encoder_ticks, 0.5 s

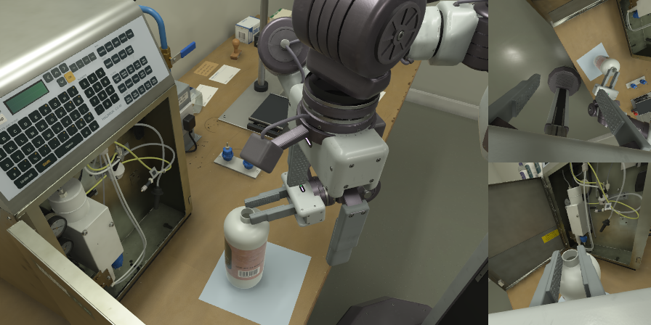R joints 88 22 -143 128 -33 -115 -10, 528 -170 214, 99 -3 -13, -3 -100 0, 27. L joints 137 4 -118 79 -78 50 159, 513 42 465, 0 0 -100, 0 -100 0, 104. Torso joints 806. Camera 673 290 817, -21 -69 -70, -96 28 1
3046,2302,426,3504,1675,744,1936,27,3607,2092,709,2951,1161,2617,3858,104,806

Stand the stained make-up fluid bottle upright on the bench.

3036,2312,443,3502,1652,743,1942,52,3606,2092,709,2951,1162,2616,3858,104,806
